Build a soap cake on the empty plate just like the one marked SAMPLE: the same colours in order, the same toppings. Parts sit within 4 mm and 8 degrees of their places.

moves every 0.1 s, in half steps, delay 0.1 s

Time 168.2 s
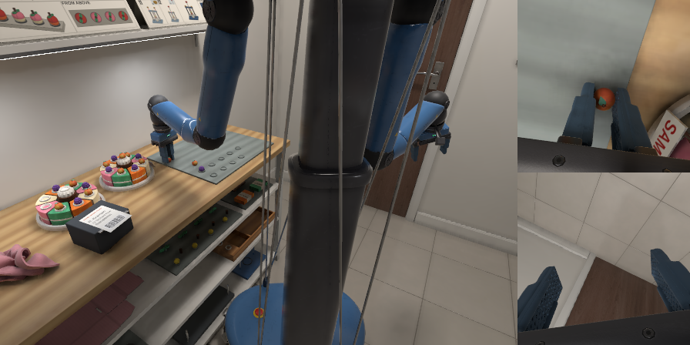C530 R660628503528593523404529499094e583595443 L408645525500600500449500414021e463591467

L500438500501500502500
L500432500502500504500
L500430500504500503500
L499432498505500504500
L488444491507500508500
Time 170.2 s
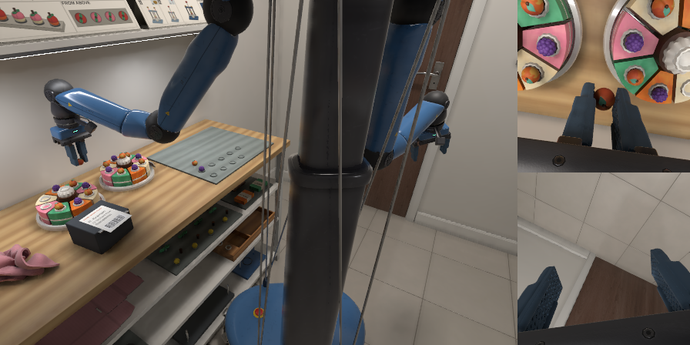C530 R660628503528593523404529499094e583595443 L351618468495600501449499414021e431578454

L444516405498500496500
L455520417499500498500
L468524442499500498500
L481524465499500498500
L491516484
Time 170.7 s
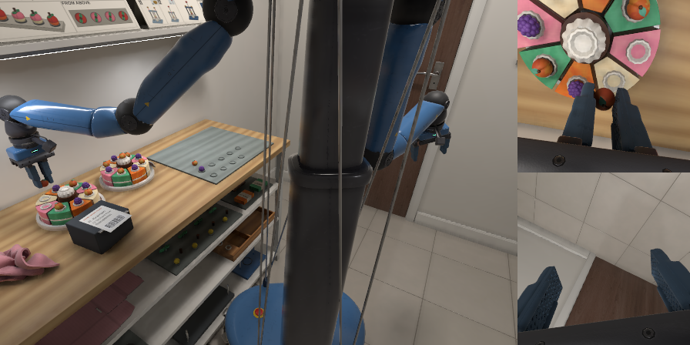C530 R660628503528593523404529499094e583595443 L337623444500600501449500414021e418568444

L498504496
hold
hold
hold
hold
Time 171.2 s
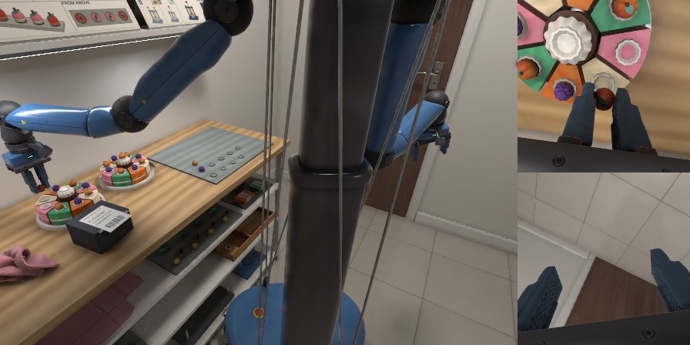C530 R660628503528593523404529499094e583595443 L336625442500600500449500414021e416566443

L500502500
L498502501
hold
hold
hold
L500512500
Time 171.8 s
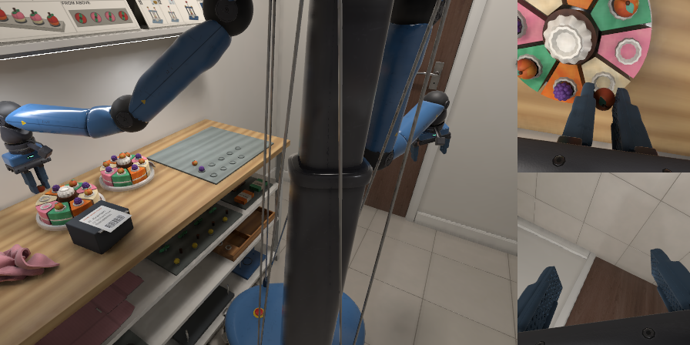C530 R660628503528593523404529499094e583595443 L336625442500600500449500414021e416566443

L501524502
L501528502
L500528500
L500522500
L500512500500500500510
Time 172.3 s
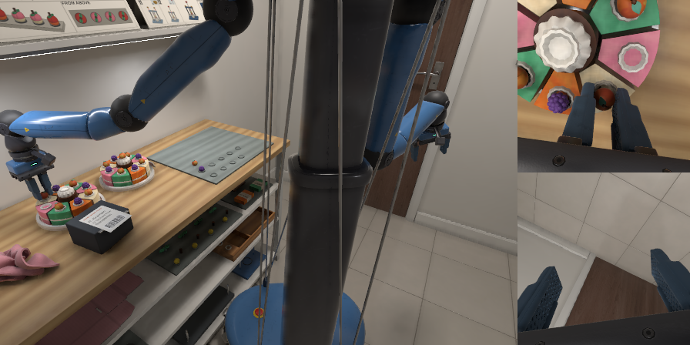C530 R660628503528593523404529499094e583595443 L336632442500600500449500414021e416566444

L500504500500500500508
hold
hold
hold
hold
L500498500
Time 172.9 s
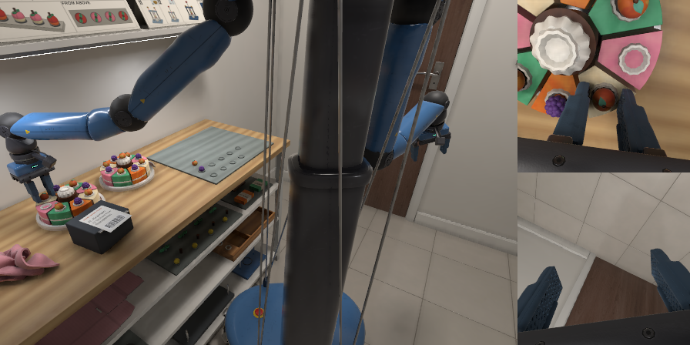C530 R660628503528593523404529499094e583595443 L336633442500600500449500414031e416565444

hold
hold
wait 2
L500484500
L500468500
L500462500499500503500
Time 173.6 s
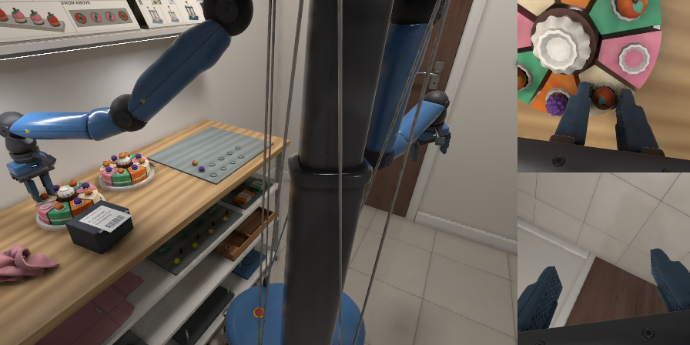C530 R660628503528593523404529499094e583595443 L336632442500600500449500414029e416566444

L503460501500500504500
L515464507501500506500
L529472516499500507509
L551480531499500507500
L572486545501500506500
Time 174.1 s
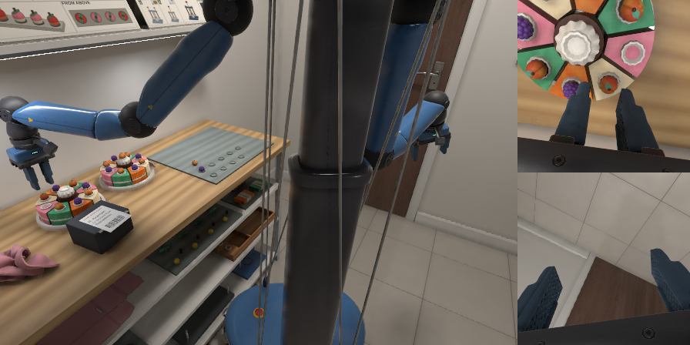C530 R660628503528593523404529499094e583595443 L339622444495600500449497414029e422572444

L593490554503500505500
L606492561502500504500
L611496565502500504500
L612500567503500505500
L612502567504500503500
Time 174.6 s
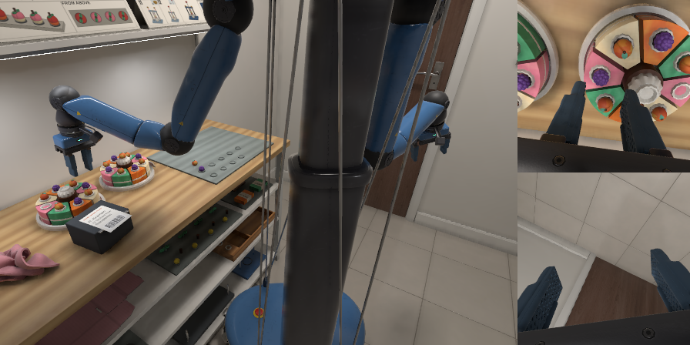C530 R660628503528593523404529499094e583595443 L364619459489599501450495414038e446587449

L611504565505500502500
L611508565
L612510567504500500500
L611512565505500497500
L611516565504502495500
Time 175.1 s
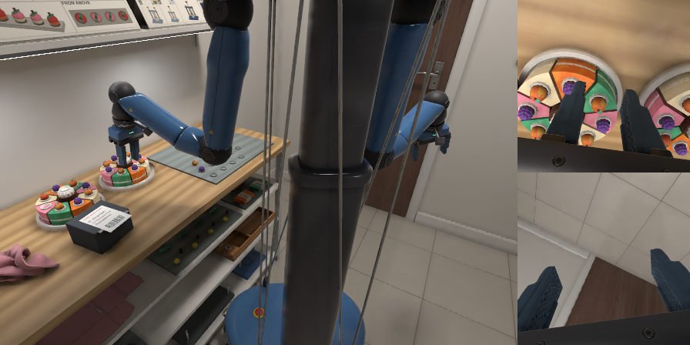C530 R660628503528593523404529499094e583595443 L395620477485599505450497414038e472595449

L611522565502502492500
L611526565500500488500
L611534565500500488500
L608542564498500488500
L598546558496500489500
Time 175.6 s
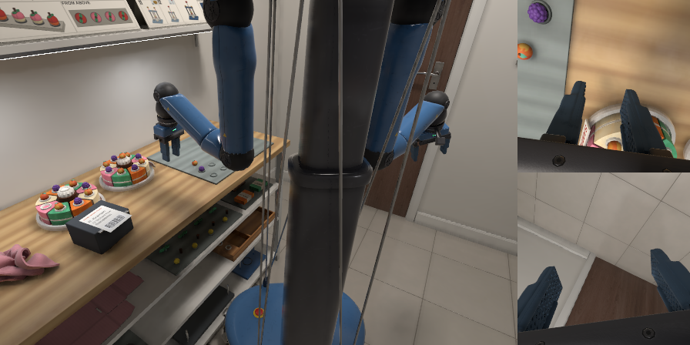C530 R660628503528593523404529499094e583595443 L425626495492599506449501414038e486596443

L582546551494500489500
L560542535493500492500
L538532523495500496500
L518520513498500496500
hold
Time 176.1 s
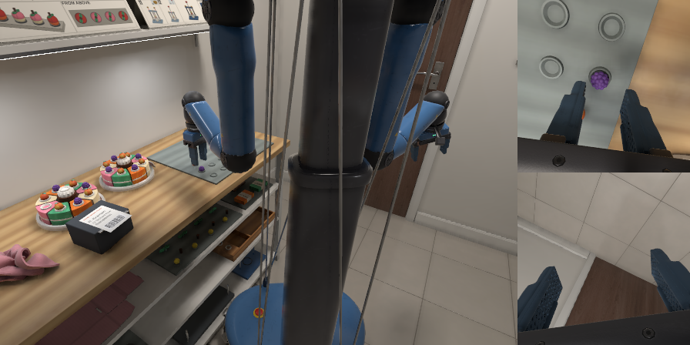C530 R660628503528593523404529499094e583595443 L445637506499600500449499414038e487596440

hold
hold
L502510499
L501522497
L501530497
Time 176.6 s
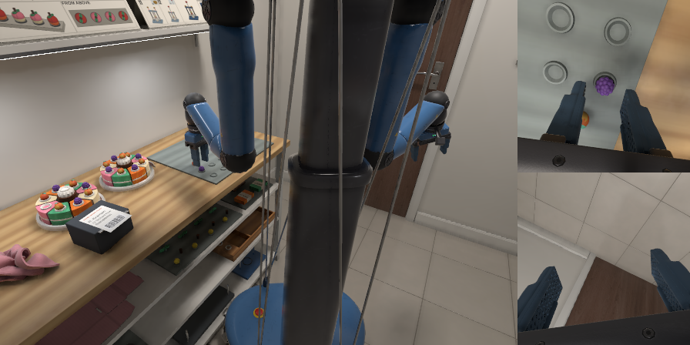C530 R660628503528593523404529499094e583595443 L445639507500600500449500414038e487596440

L502528499500500500479
L500520500
L500512500
hold
L500500500
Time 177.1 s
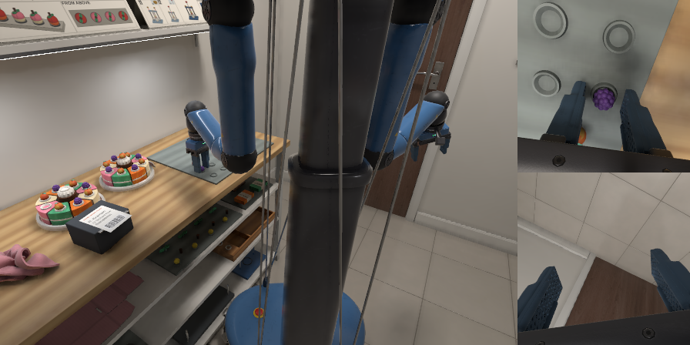C530 R660628503528593523404529499094e583595443 L446645507500600500449500414038e487596439

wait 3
L500500500500500500494
hold
hold
L500488500
L499474498502500499500
L488466491505500502500
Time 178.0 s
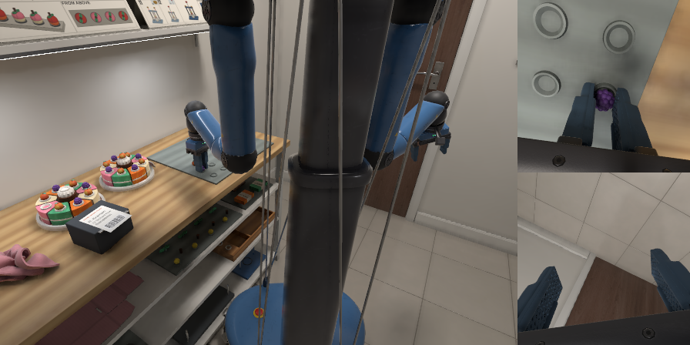C530 R660628503528593523404529499094e583595443 L446644507500600500449500414021e487596439

L473460480507500505500
L453456464507500508500
L432454451505500509500
L414452438503500510500
L402452428501500511500
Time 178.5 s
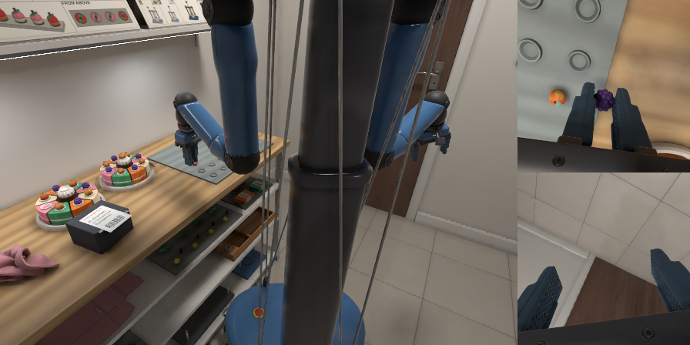C530 R660628503528593523404529499094e583595443 L436633499495600506449503414021e490595438

L395456425500498509500
L395462425499498510500
L395468425496500509500
L395474425495500507500
L395482425494500506500
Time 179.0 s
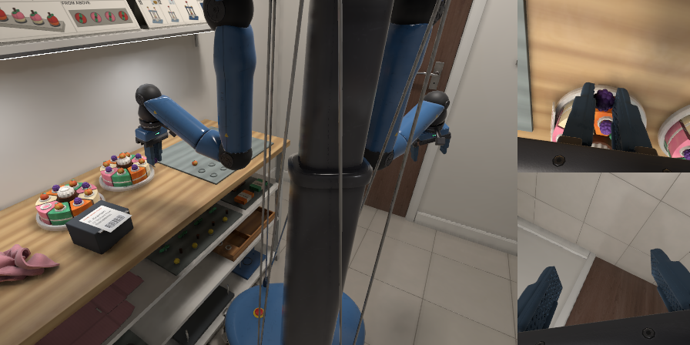C530 R660628503528593523404529499094e583595443 L408622479487599507449500414021e482596446

L394488423493500504500
L395490425494498501500
L395492425495498498500
L395496425495500496500
L395500425494500494500
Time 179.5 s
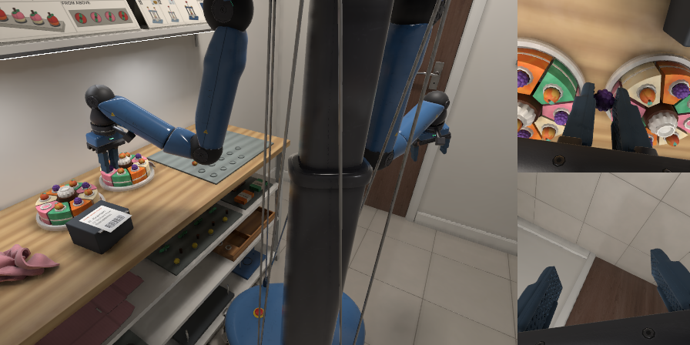C530 R660628503528593523404529499094e583595443 L379618458486599503450495414021e460593448

L394502423496500493500
L395504425496500493500
L407506434498500492500
L422508445499500494500
L442512461499500494500
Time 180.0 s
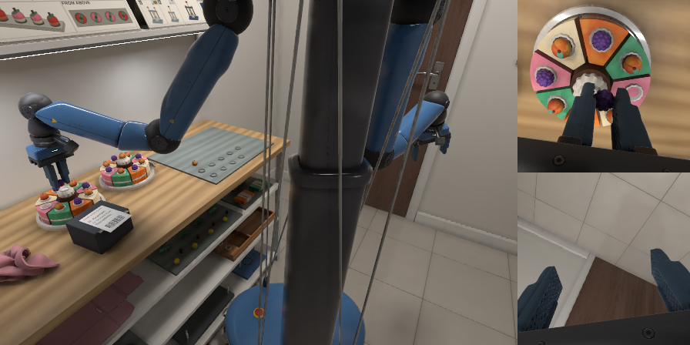C530 R660628503528593523404529499094e583595443 L352620438494600500449497414021e433580442

L463516474499500494500
L483520489500500496500
L495522498501500497500
L498516501
hold
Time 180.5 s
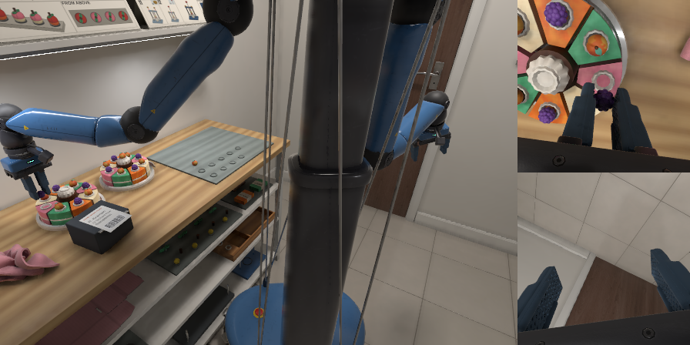C530 R660628503528593523404529499094e583595443 L343625432500600500449500414021e423572439

hold
hold
L503512501
L503524501499500498500
L500530500
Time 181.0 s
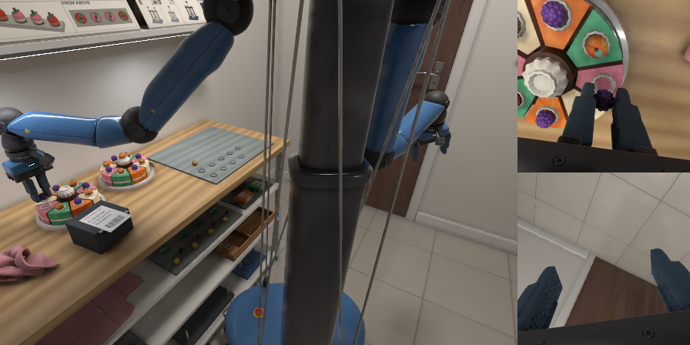C530 R660628503528593523404529499094e583595443 L343627432500600500449500414021e423572439

L498530501
L500522500
L500510500501500502510
L500504500500500500508
hold
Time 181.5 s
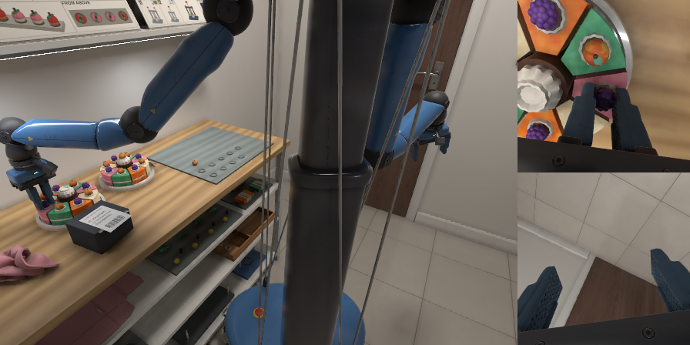C530 R660628503528593523404529499094e583595443 L343633432500600500449500414021e423572439

hold
hold
hold
hold
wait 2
L500484500
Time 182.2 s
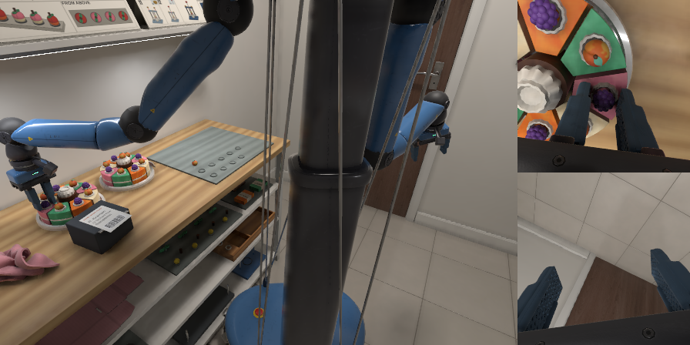C530 R660628503528593523404529499094e583595443 L343633432501600500449500414029e422572439

L500468500
L502460499499500503500
L503460501500500504500
L512466509501500506500
L526472522499500507509
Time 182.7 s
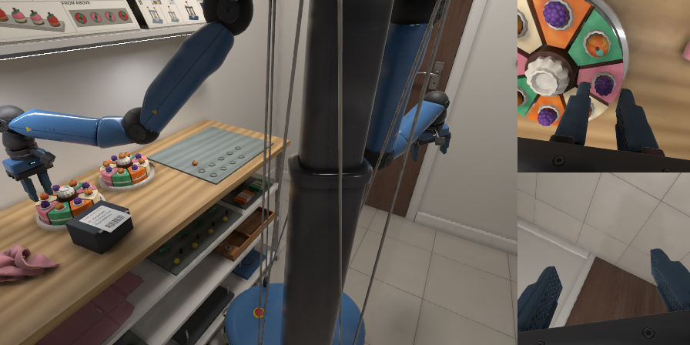C530 R660628503528593523404529499094e583595443 L343624433498600500449499414029e423573440

L544478542499500507500
L561484558501500506500
L578490571501500506500
L591492583501500506500
L595496587503500505500
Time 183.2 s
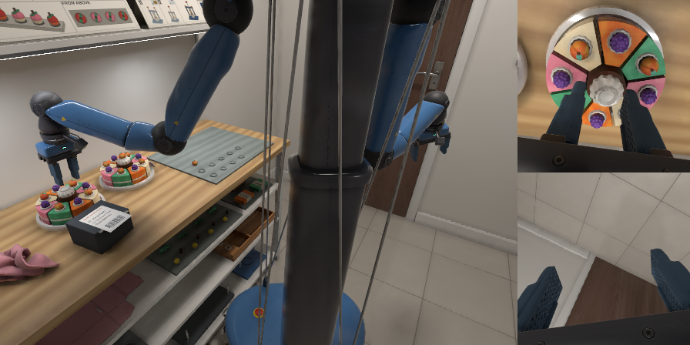C530 R660628503528593523404529499094e583595443 L359619447490600500449495414038e439584445

L595498587505500504500
L595502587504500503500
L594504588505500502500
L594506588507500501500
L595510587506500499500
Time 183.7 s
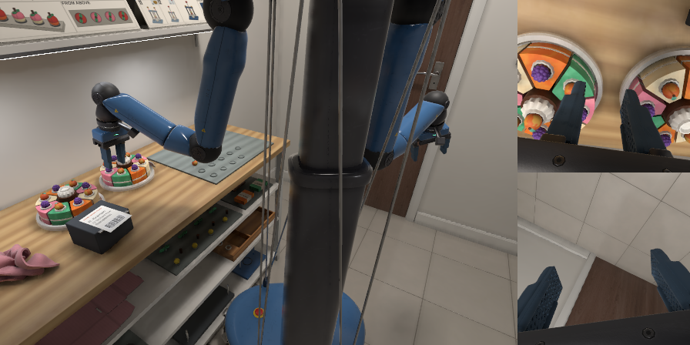C530 R660628503528593523404529499094e583595443 L385619471486599503450496414038e462593450

L595512587505500497500
L596516589504500495500
L595520587502502492500
L595526587501502490500
L594534588500500488500
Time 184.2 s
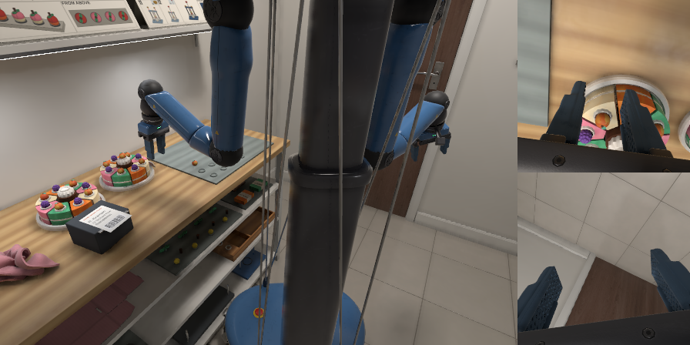C530 R660628503528593523404529499094e583595443 L412623495489599506449500414038e477596449

L593542586498500488500
L583546578494500489500
L570544566495500491500
L552540549495500491500
L533534532494500494500
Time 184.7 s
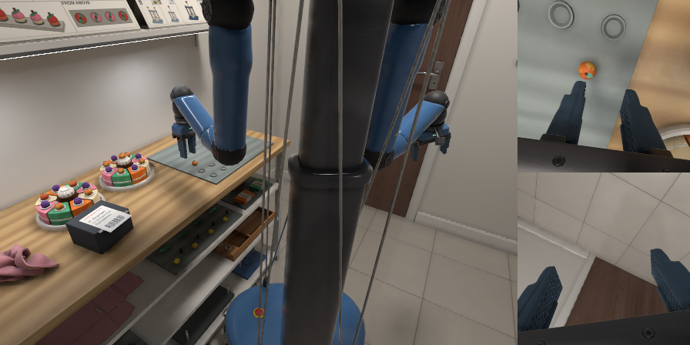C530 R660628503528593523404529499094e583595443 L434634516498600502449500414038e479596451

L516520516
hold
hold
hold
L501512497
